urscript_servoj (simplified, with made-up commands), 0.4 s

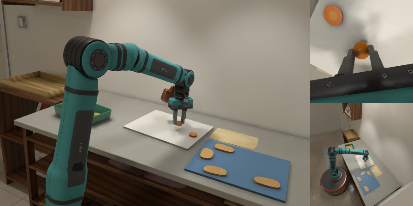R joints 18 6 104 0 70 -63, 668 -203 55, 0 0 -100, -71 71 0, 32. Camera -574 -574 600, 87 35 -33, 40 -92 7
servoj([0.3222, 0.1030, 1.8164, -0.0016, 1.2174, -1.1068])
rq_move(181)

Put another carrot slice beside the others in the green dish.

servoj([0.1907, 0.0334, 1.8161, -0.0020, 1.2895, -0.9755])
rq_move(184)
